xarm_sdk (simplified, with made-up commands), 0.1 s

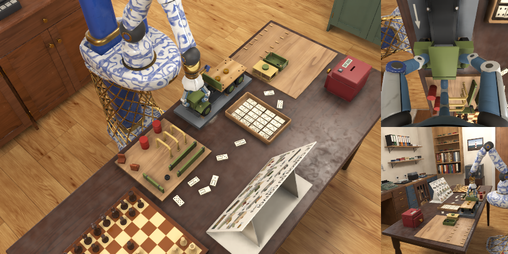R 387 -2 113, -1 0 -100, 84 -54 -1, 67, tips 0 -42 146, 36 20 146, -36 21 146. Base. Camera 1156 -804 1398, -42 42 -80, 76 65 -6
arm.set_servo_cartesian([387.5, -2.0, 112.7, -179.3, 0.1, 57.0])
arm.set_gripper_position(404)
arm.move_thumb(0.0, -42.4, 146.5)
arm.move_index(35.7, 20.4, 146.3)
arm.move_middle(-36.2, 20.6, 146.4)
base.move(0.0, 0.0, 0.0)

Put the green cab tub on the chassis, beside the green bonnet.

arm.set_servo_cartesian([387.5, -2.0, 119.1, -179.3, 0.1, 57.0])
arm.set_gripper_position(414)
arm.move_thumb(0.0, -43.7, 146.5)
arm.move_index(38.0, 21.5, 146.3)
arm.move_middle(-37.9, 21.8, 146.4)
